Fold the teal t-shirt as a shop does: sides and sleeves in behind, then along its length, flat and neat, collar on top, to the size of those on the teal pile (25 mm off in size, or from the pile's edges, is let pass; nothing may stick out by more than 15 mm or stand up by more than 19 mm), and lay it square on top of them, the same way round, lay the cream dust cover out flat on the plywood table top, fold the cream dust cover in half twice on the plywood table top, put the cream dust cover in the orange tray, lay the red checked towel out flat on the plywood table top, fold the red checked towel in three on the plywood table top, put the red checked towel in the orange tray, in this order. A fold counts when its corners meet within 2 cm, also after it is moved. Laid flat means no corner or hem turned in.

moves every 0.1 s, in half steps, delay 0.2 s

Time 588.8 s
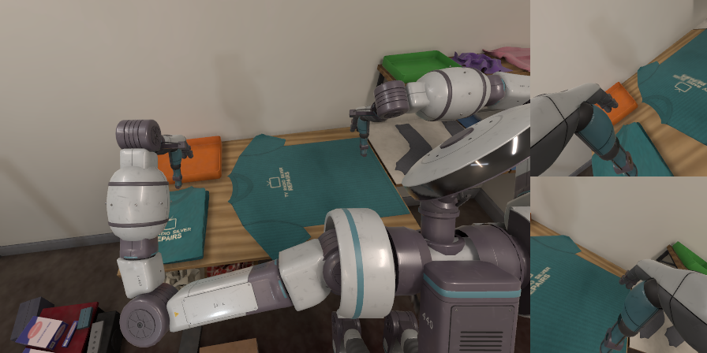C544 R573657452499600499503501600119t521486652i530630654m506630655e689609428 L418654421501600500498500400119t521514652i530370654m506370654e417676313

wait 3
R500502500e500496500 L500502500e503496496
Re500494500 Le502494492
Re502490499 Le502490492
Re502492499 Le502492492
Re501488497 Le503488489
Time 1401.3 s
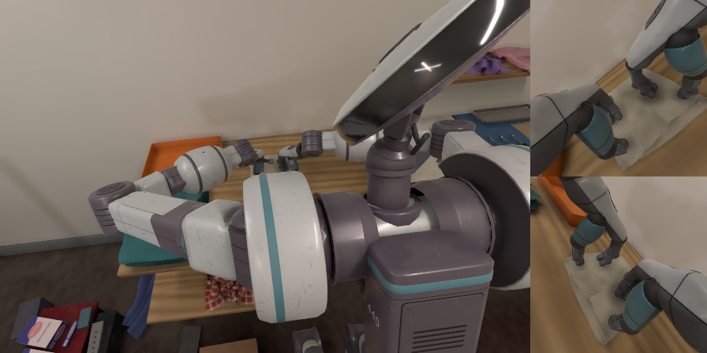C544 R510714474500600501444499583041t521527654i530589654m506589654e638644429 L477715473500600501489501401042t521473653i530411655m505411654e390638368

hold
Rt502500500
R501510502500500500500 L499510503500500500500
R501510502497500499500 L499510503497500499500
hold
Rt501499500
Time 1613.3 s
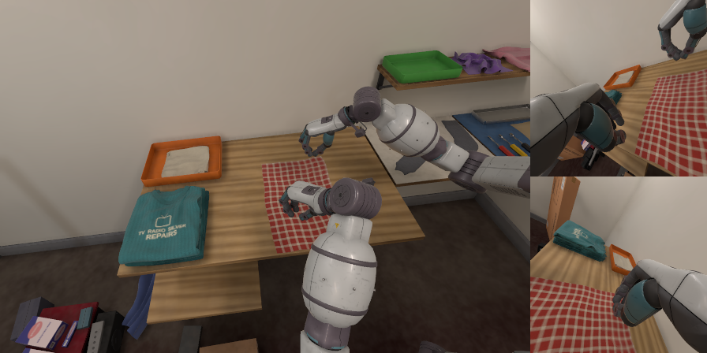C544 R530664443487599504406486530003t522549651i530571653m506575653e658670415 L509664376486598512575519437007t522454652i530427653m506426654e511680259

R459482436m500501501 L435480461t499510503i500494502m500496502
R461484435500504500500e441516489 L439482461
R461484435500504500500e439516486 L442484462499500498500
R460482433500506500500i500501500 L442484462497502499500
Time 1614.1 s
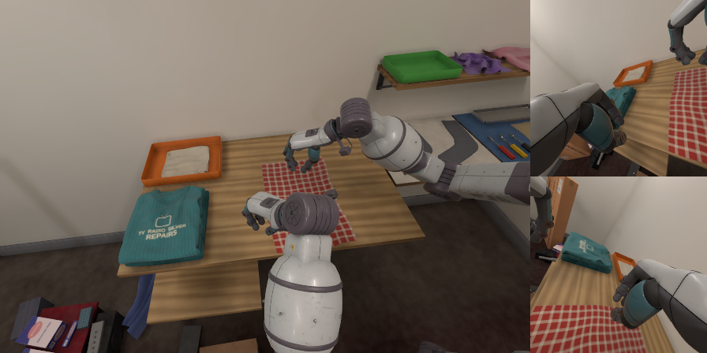C544 R514657416487599505408486537013t522541653i530575655m506575654e635675411 L484657360487599510575517436014t521459653i530425654m506425654e502673242

R459486431498508501500 L449488458e483480452
R459486431500506500500 L451488458499502498500
R462488436500506500500 L455486461499502498500
R467490445 L462490469
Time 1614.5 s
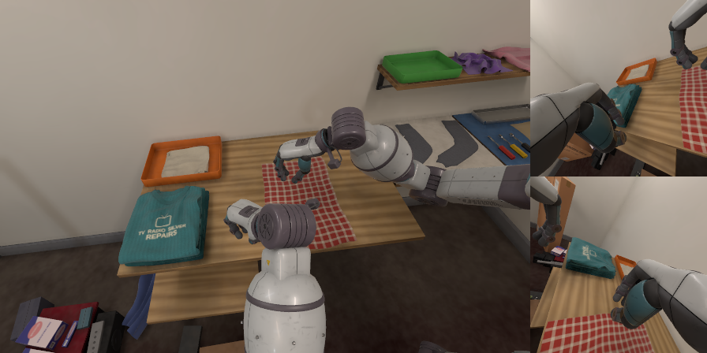C544 R505654402487599505410486542014t522541653i530575655m506575654e621677406 L473654351489599510574515434014t521459653i530425654m506425654e498670233

R474494457500504500500 L473492476500502500500
R482494471 L481496483
R491498484 L491498491
hold
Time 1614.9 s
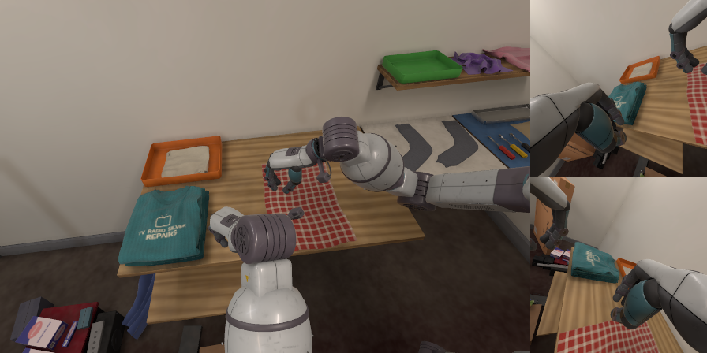C544 R499652392488599506412486545014t522541653i530575655m506575654e611677402 L466652345490599510573514433014t521459653i530425654m506425654e497668228

hold
hold
hold
hold
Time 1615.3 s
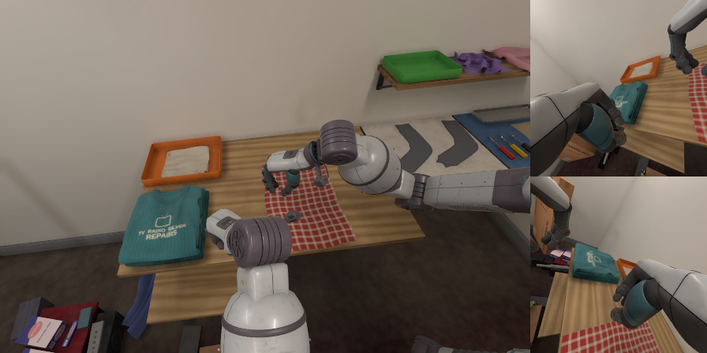C544 R498652390488599506412486545014t522541653i530575655m506575654e611677402 L465652345489599510573514433014t521459653i530425654m506425654e497668227

B500501499
B500503496
B499506492
L499500498 B499510487
B499514483
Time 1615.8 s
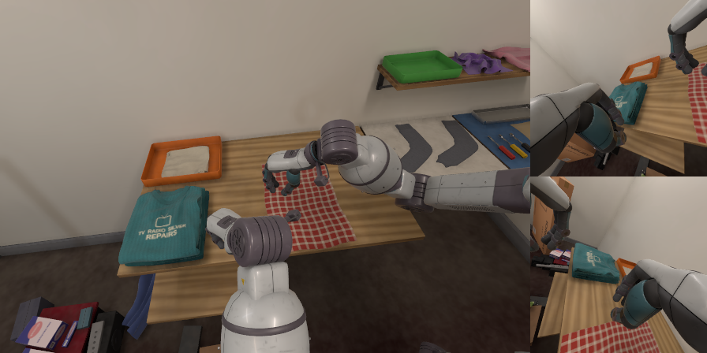C544 R499652391488599506412486545014t522541653i530575655m506575654e612677401 L466652346489599510572514432014t521459653i530425654m506425654e496668228

B499518479
B499521475
B499524471
B498526467
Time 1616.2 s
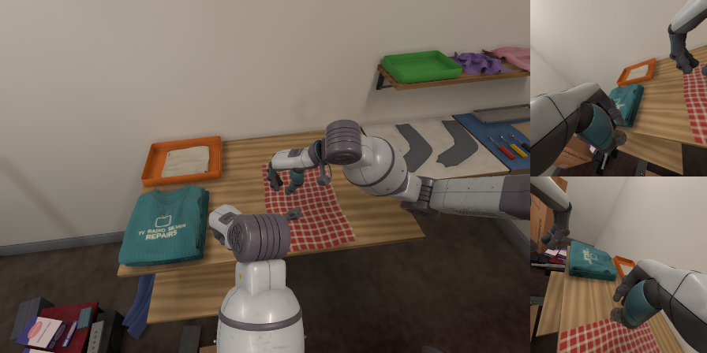C544 R502652392488599507415486550014t522541653i530575655m506575654e615677396 L466652348490599510568514428014t521459653i530425654m506425654e490668229

B498529464
B498532460
B499534458
R497500499 B498536455
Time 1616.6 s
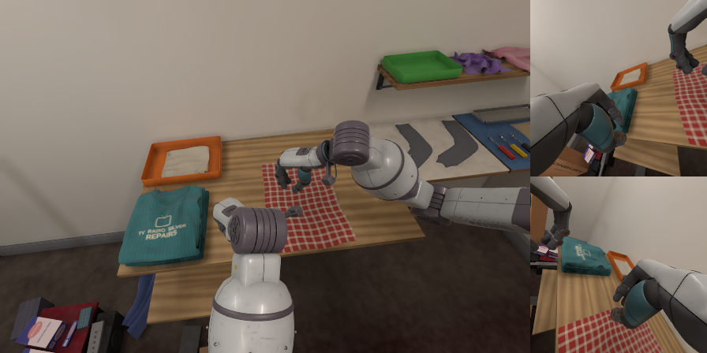C544 R509652394489599508420486559014t522541653i530575655m506575654e622677387 L469652354491599511561514422014t521459653i530425654m506425654e481668233

B498538453
B498540451
B499541450
B499541449
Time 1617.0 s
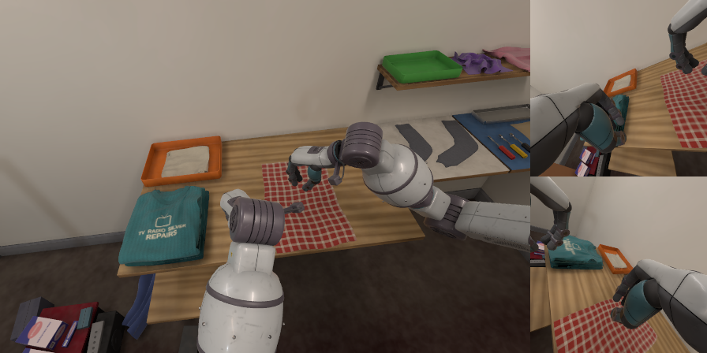C544 R518652396490599509429486569014t522541653i530575655m506575654e629677374 L473652361493599512550514414014t521459653i530425654m506425654e468668240

B498542448
B498542448
B498542448
B499541448
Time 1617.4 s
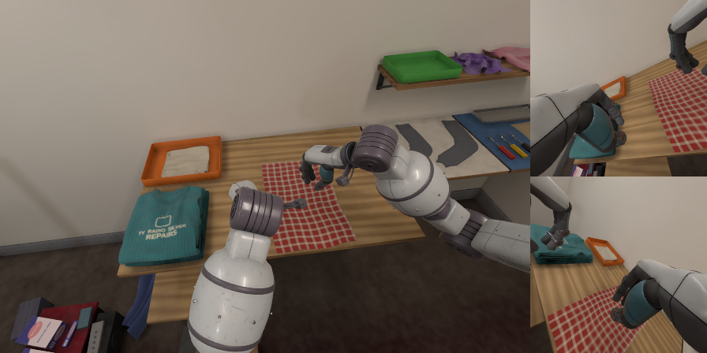C544 R527652396491599511439486578014t522541653i530575655m506575654e634677358 L478652369495599513537514408014t521459653i530425654m506425654e456668249

B498541449
B498540451
B498539452
B499537454
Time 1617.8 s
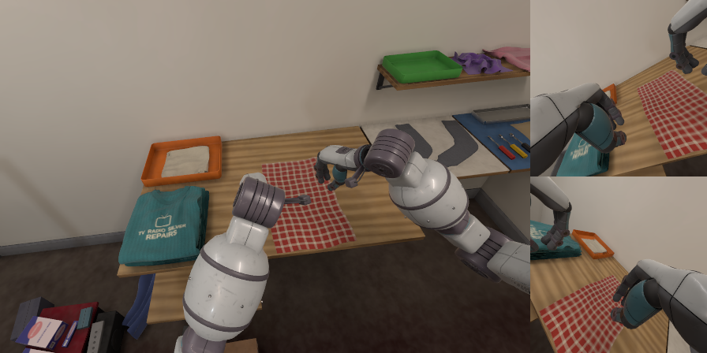C544 R537652395493599512451486586014t522541653i530575655m506575654e637677342 L484652375497599514523514404014t521459653i530425654m506425654e445668260

B499535456
B498533460
B498531462
B498528466
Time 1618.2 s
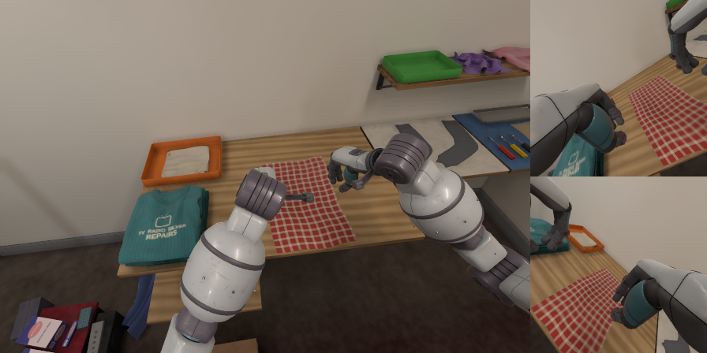C544 R545652393494599513462486592014t522541653i530575655m506575654e638677328 L490652380498599514511514402014t521459653i530425654m506425654e437668271

B499525469
B499522473
B499518477
B499515481
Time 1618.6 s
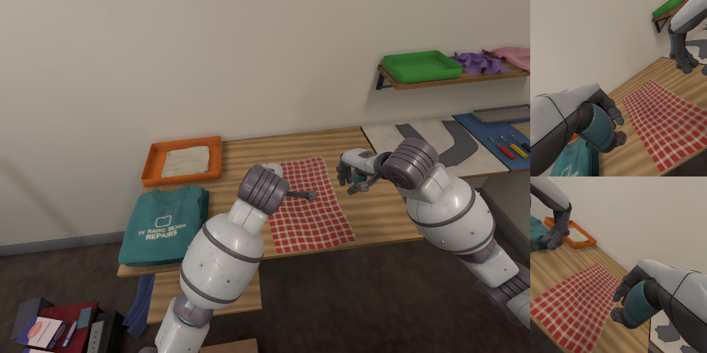C544 R551652391496599513471486595014t522541653i530575655m506575654e637677318 L495652383500599514502514401014t521459653i530425654m506425654e432668279

B499512485
B499509489
B499505494
hold
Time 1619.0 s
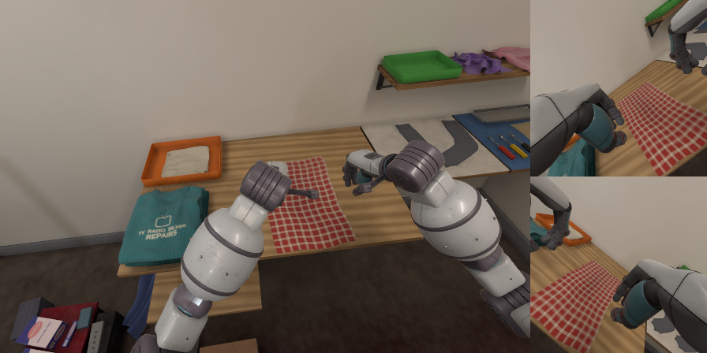C544 R554652390496599513475486596014t522541653i530575655m506575654e637677313 L498652384500599514497514401014t521459653i530425654m506425654e430668283

hold
hold
R500504500 L500504500
R499518498e492520498 L499518498e507522501
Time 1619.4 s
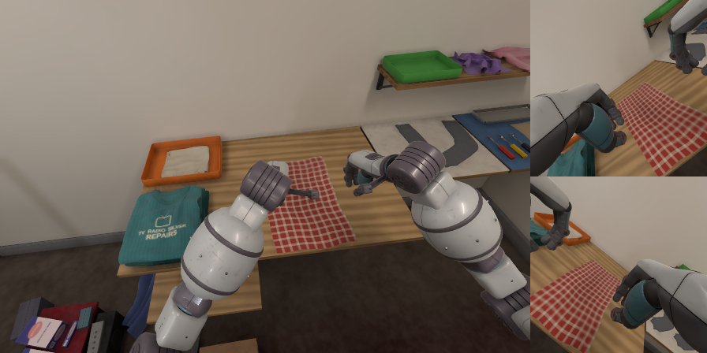C544 R554652390496599513476486596014t522541653i530575655m506575654e637677312 L498652384500599514497514401014t521459653i530425654m506425654e430668283

R499534498497500499500e487542498 L499534498497500499500e514546504
R500550500e482560501 L502550499e517566506
R499550503e483562503 L501550502e516566507
R500556500e487566498 L500556500e511568503
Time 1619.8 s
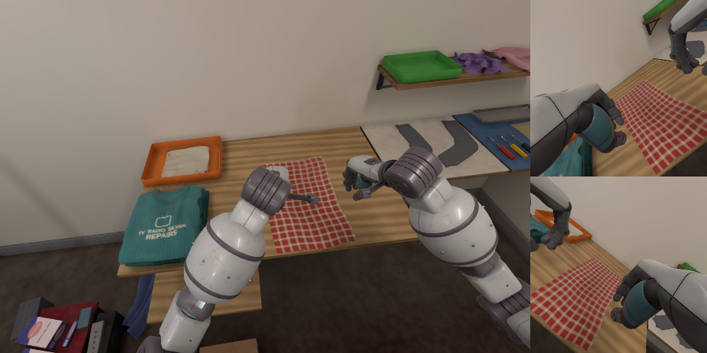C544 R554658389496599512475487596014t522541653i530575655m506575654e635684312 L498658384501599513497513401014t521459653i530425654m506425654e432675283

R500548500e488560502 L500550500e510562506
R500540500e490554506 L500540500e509556509
R500538500e490552506 L500538500e509554509
R500542500e491552505 L500540500e508554507
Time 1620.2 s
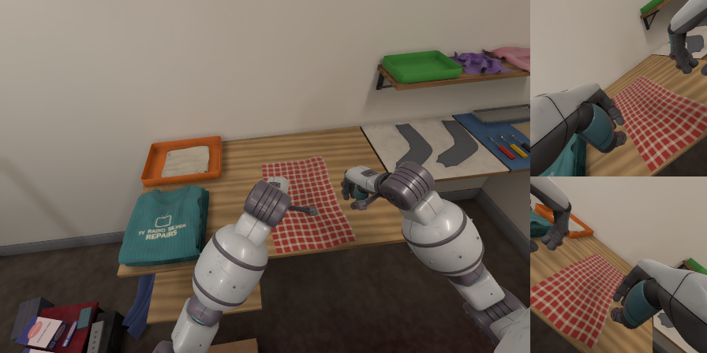C544 R554669389496599512475487596014t522541653i530575655m506575654e632697312 L498669384501599513497513401014t521459653i530425654m506425654e434688284

R500540500e491550505 L500542500e508552507
R500538500e491548505 L498538501e507550508
R500538500e491548505 L498538501e507548508
R500540500e492550502 L501540502e507550505
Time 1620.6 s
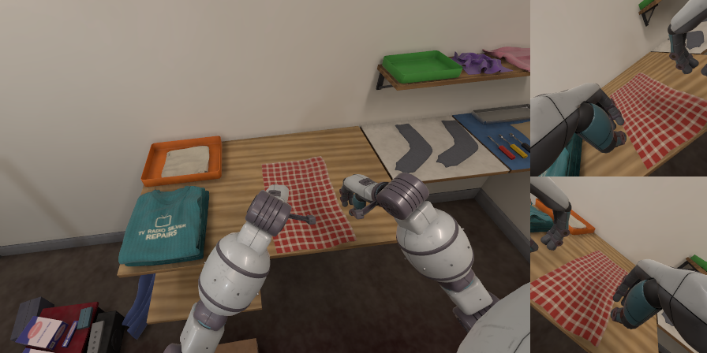C544 R554677389496599512475487596014t522541653i530575655m506575654e630707313 L498677384501599513497513401014t521459653i530425654m506425654e436699285

R500540500e491548500 L501540502e507550505
R500538500e491548500 L500538500e509548504
R498538501e491546500 L500538500501500502500e508548502
R498538501503500501500e491546500 L500538500e508548502
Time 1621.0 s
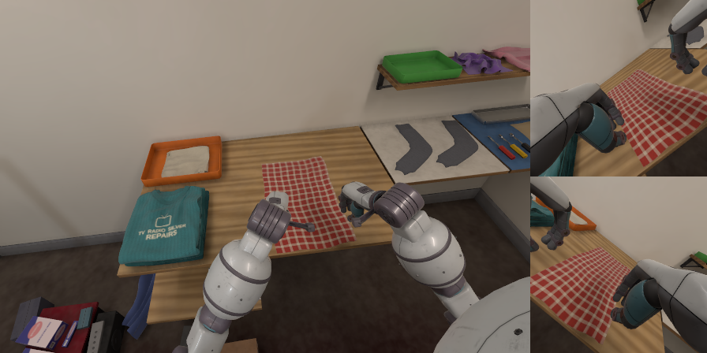C544 R554685389496599512475487596014t522541653i530575655m506575654e629717313 L498685384501599513497513401014t521459653i530425654m506425654e438709286

R499532503e489546504 L500532500e508546507
R501522502e484540509 L500522500502500499500e510542510
Re486522508 Le511526508
hold
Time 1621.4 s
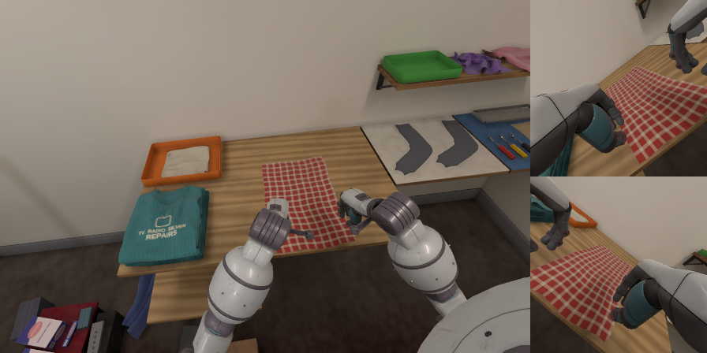C544 R554692390496599513475486596014t522541653i530575655m506575654e626726314 L498692384500599514497514401014t521459653i530425654m506425654e439719288

hold
hold
hold
hold
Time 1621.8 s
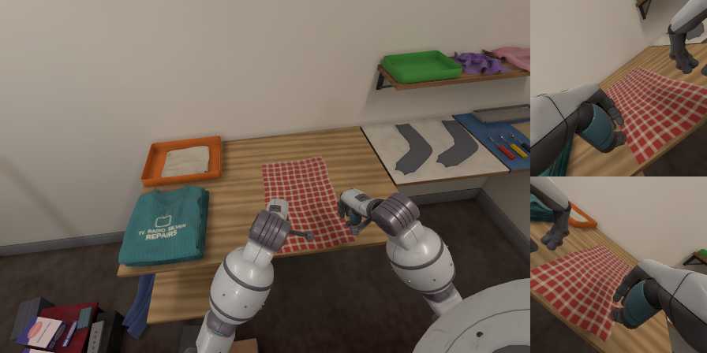C544 R554692390496599513475486596014t522541653i530575655m506575654e625726314 L498692384501599515497515401014t521459653i530425654m506425654e440720288

Le475484500
Le445460501
L500500500e426444503
Le426438503
Le430436502
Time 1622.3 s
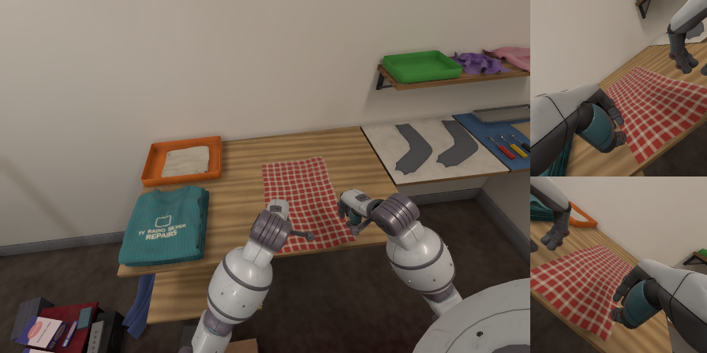C544 R554692390496599513475486596014t522541653i530575655m506575654e625726314 L498692384500599515497515401014t521459653i530425654m506425654e431713288

Le434434500
Le436432501
L499502498e441430501
Le446430503
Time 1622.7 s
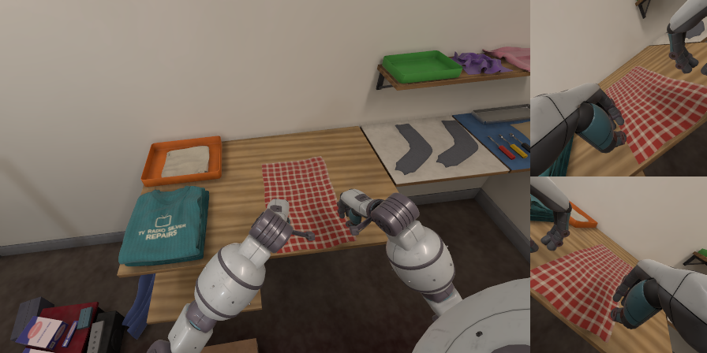C544 R554692390496599513475486596014t522541653i530575655m506575654e625726314 L498692384500599515497515401014t521459653i530425654m506425654e418700289

Le450430501
Le455430502
Le461428504
Le465430503
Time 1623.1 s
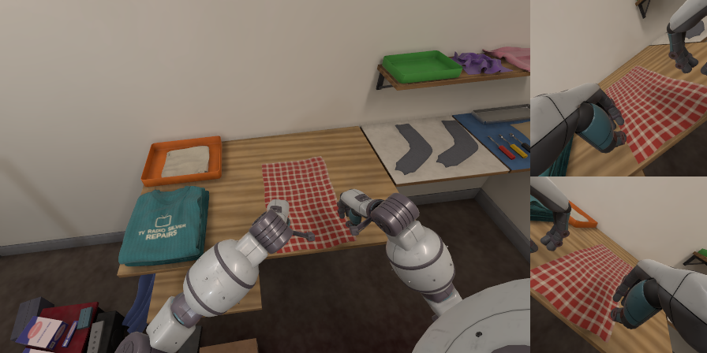C544 R554692390496599513475486596014t522541653i530575655m506575654e625726314 L498692384500599515497515401014t521459653i530425654m506425654e408686290

L500500500e468430504
Le470430503
Le474432503
Le483448503
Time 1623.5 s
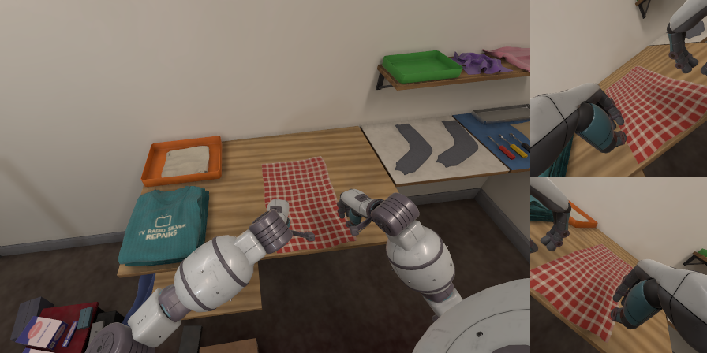C544 R554692390496599513475486596014t522541653i530575655m506575654e625727314 L498692384500599515497515401014t521459653i530425654m506425654e401671291

L499500498497500499500
hold
hold
hold
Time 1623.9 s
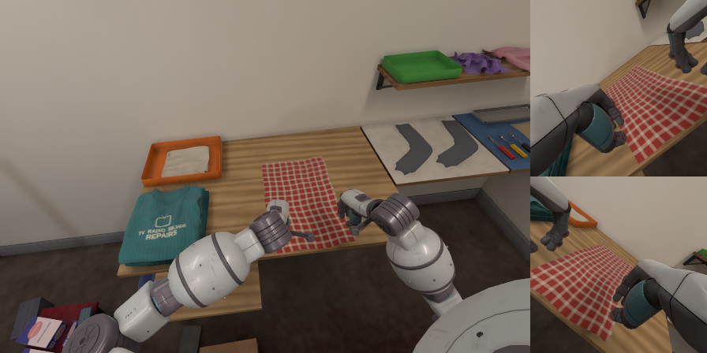C544 R554692390496599513475486596014t522541653i530575655m506575654e625726314 L498692384500599514497514401014t521459653i530425654m506425654e399665291

Re514494504
Re543476515
Re569460525
R500502500e580450528
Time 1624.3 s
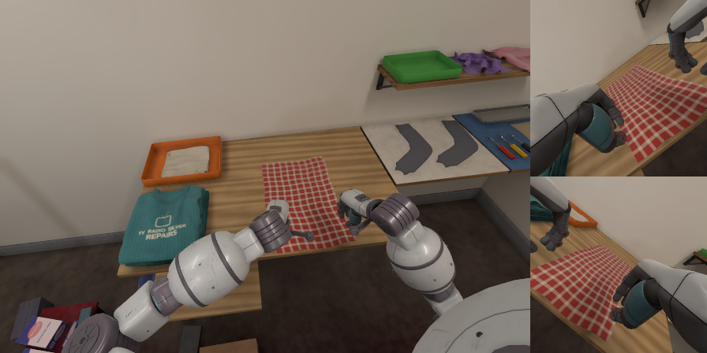C544 R554692390496599513475486596014t522541653i530575655m506575654e629725315 L498692384500599514497514401014t521459653i530425654m506425654e399665291

Re579446527
Re575442524
R502500499e571438524
Re568436524
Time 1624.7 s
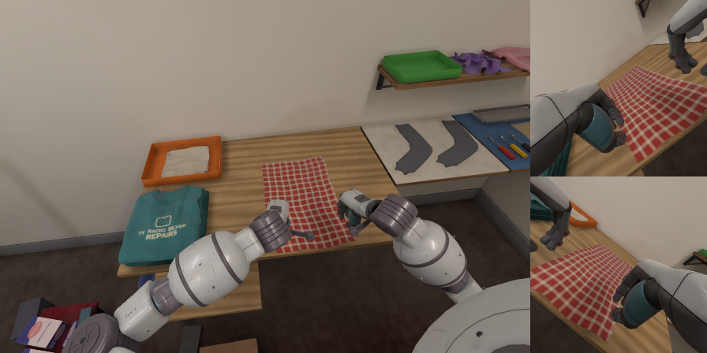C544 R554692390497599514476486596014t522541653i530575655m506575654e644714321 L498692384500599514497514401014t521459653i530425654m506425654e399665291

Re564434524
R500500500e558432522
Re555430520
Re552428519
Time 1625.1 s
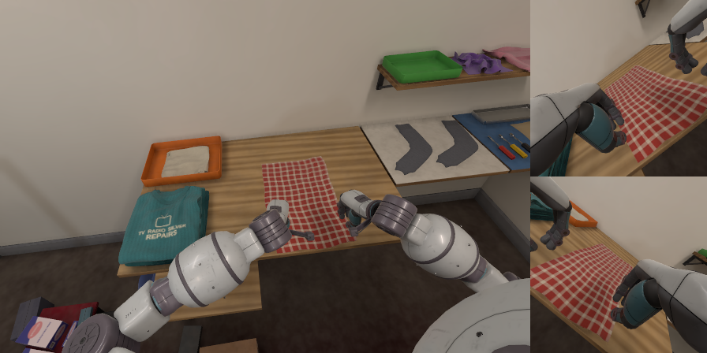C544 R554692390497599514476486596014t522541653i530575655m506575654e657700326 L498692384500599514497514401014t521459653i530425654m506425654e399665291

R502500499e545428518
Re544428517
Re539428517
R501500502498500501500e534430515
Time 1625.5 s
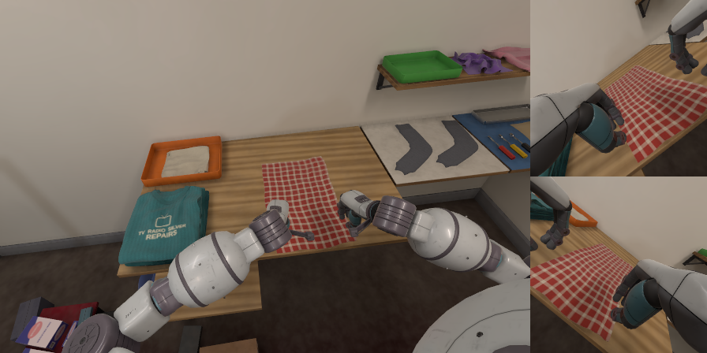C544 R554692390497599514476486596014t522541653i530575655m506575654e667686330 L498692384500599514497514401014t521459653i530425654m506425654e399665291

Re531428515
Re525438511
R502500499
hold
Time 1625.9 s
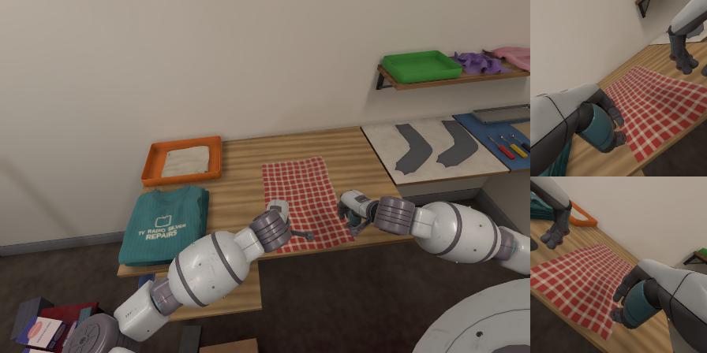C544 R554692390497599514476486596014t522541653i530575655m506575654e672672333 L498692384500599514497514401014t521459653i530425654m506425654e399665291

hold
hold
R500504504 L500506504
R501510511 L503512510502500499500
R503518517 L506520515502498499500
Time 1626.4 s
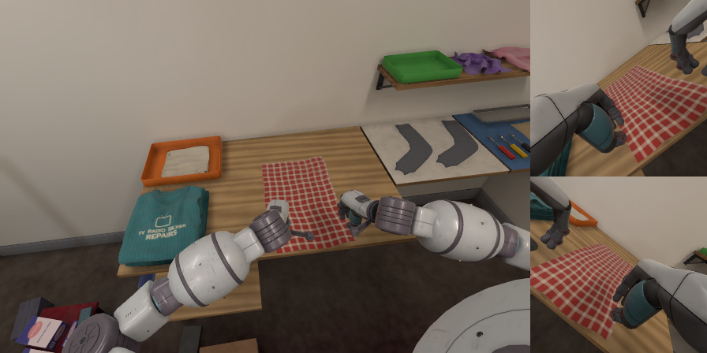C544 R554692390497599514476486596014t522541653i530575655m506575654e673671333 L498692384500599514497514401014t521459653i530425654m506425654e399665291

R503526521501498502500 L508526518503496501500
R502532524503498501500e507506492 L509532520
R504538523503500501500 L509536520503496501500
R503538521503500501500 L506538519
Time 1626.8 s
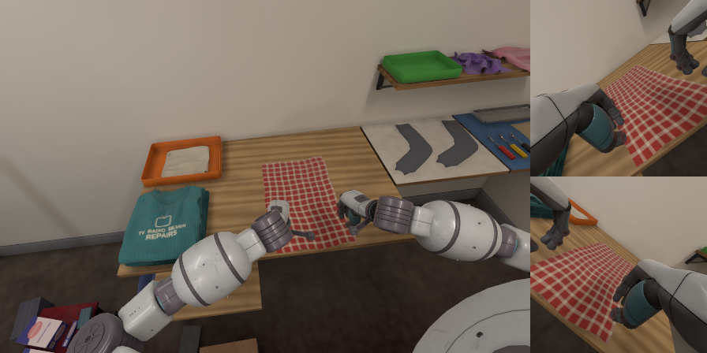C544 R554696393496599514475486596014t522541653i530575655m506575654e674673332 L499696387500599515499515401014t521459653i530425654m506425654e401668293

R504540519504500503500 L506542515503496498500e507518501
R502540515 L504542511
R503542510 L502542508503496501500
R501538506 L501538506
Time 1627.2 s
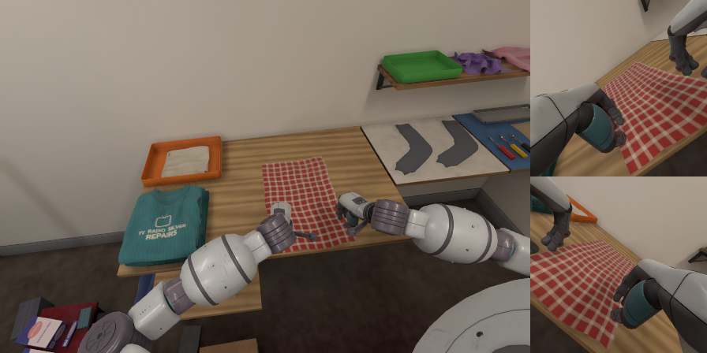C544 R555704398495599516476484596014t522541653i530575655m506575654e674676329 L500704391500599517501517401014t521459653i530425654m506425654e403672294

R500536504 L502536503
R499528503 L502526503
R500520500 L501518502
R500510500e503498498 L500510500
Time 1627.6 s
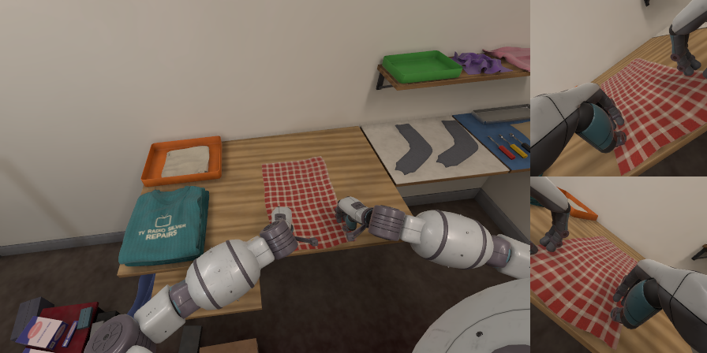C544 R555712399495599516476483596014t522541653i530575655m506575654e674679328 L501712392499598517502517402014t521459653i530425654m506425654e405676293

hold
hold
hold
hold
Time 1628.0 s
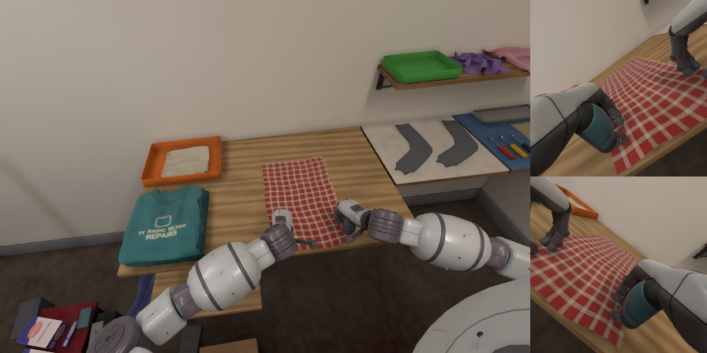C544 R555714399495599516476483595014t522541653i530575655m506575654e674679328 L501714392499598518502518402014t521459653i530425654m506425654e405676293

R500502500 L500502500
R500504500
R500504500 L499504503
R500504500 L499504503
R501506502 L500506500
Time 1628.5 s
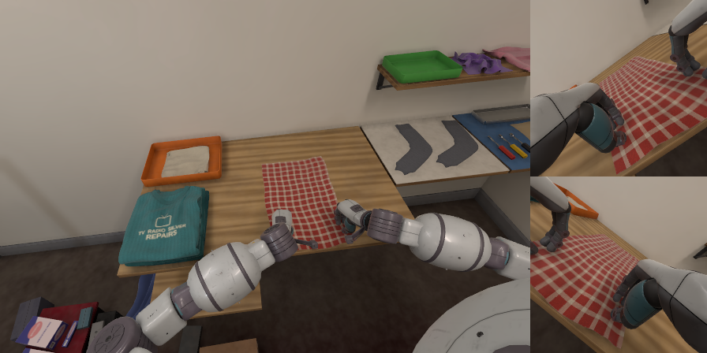C544 R555714399495599516476483596014t522541653i530575655m506575654e674679327 L501714392499598518502518402014t521459653i530425654m506425654e405677292

R499506503 L500504500
R499506503 L500506500
Lt500501501
L501504502
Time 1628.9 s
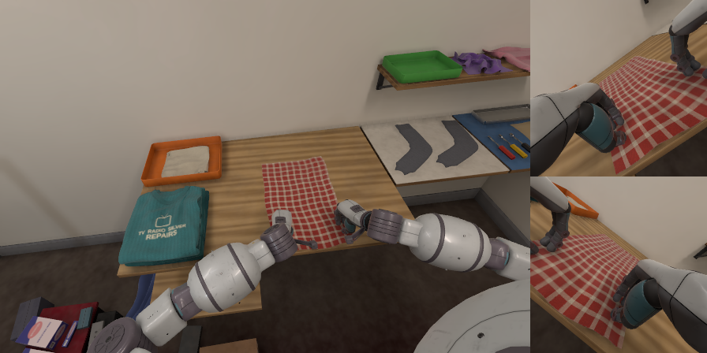C544 R555714399495599516476483596014t521541653i530575655m506575654e674679327 L501715392499598518502518402013t521458653i530425654m506425654e405677292

Lt500502501
hold
Lt500502501
Lt501503501
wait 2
R500506500 L500506500
R501506497 L499506498
R500504496t499500500 L500506496
R501504493 L501506493t501504500
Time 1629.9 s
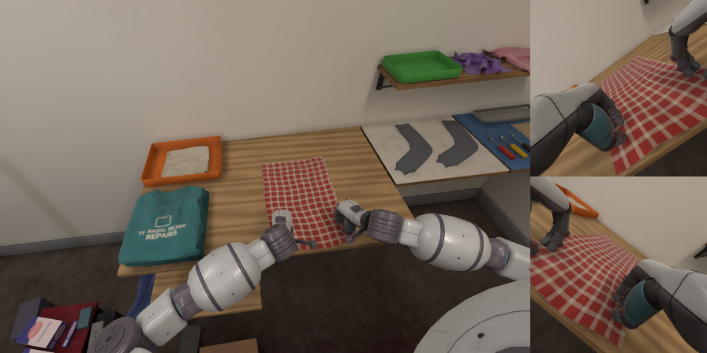C544 R555715399495599516476483596013t521541653i530575655m506575654e674679327 L501714392499598518502518402013t521458653i530425654m506425654e405677292

R500506491t500498501 L499504489
R499506487 L498504488t500506501
R500506484t500496502 L499506487
R500506484t501494502 L498506485t499506501
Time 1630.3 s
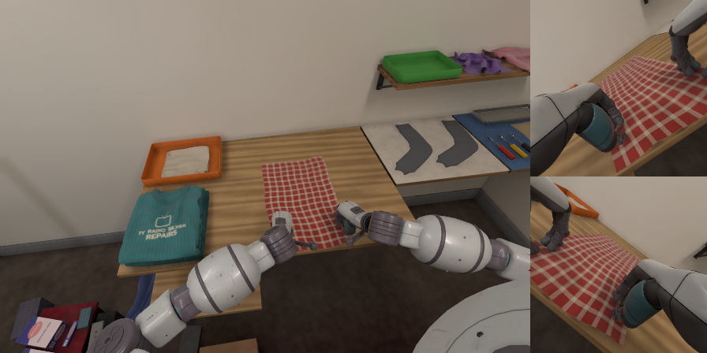C544 R555715397495599516476483596010t521545652i530575655m506575654e675680327 L500715391499598518502518402013t522458653i530425654m506425654e404677291

R500506484t501493502 L498506485
R499508482t501491502 L497506483
R501508481t501490502 L497508483t499506502
R501508481 L497508483t499506502
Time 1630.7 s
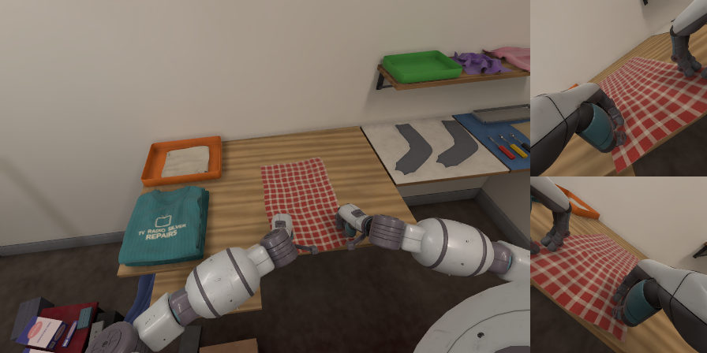C544 R555715394495599517476483595009t521545653i530575655m506575654e675680326 L500715388500598518502518402013t522458652i530425654m506425654e403677290

R501508481t500489502 L497508483t499507502
R501510481t500489502 L499508482
R502510483 L498508485t498509502
R500510484t500489502 L498508485
